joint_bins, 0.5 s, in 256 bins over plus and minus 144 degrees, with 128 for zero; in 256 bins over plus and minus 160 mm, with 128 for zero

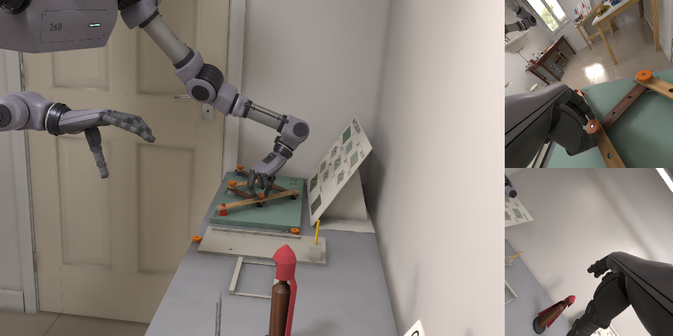R joints -35 30 140 -161 20 168, 351 -149 346, 70 8 -71, 60 48 64, 96, tips 15 -12 123, 26 105 124, 5 106 125, -16 106 122, -40 102 103. L joints 24 30 42 49 -102 -147, 345 496 63, 0 1 -100, 54 84 1, 22, tips 15 -28 124, 22 -67 125, 5 -65 125, -12 -43 55, -28 -40 51. Torso joints 579. Base. Camera 1070 -998 690, -43 85 -31, 88 47 6

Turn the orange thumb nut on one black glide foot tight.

128 128 128 128 128 128 255 128 128 128 128 128 128 128 128 128 128 128 128 128 128 128 105 138 152 156 158 175 67 128 129 128 128 128 128 128 127 128 128 128 128 128 128 128 128 128 128 128
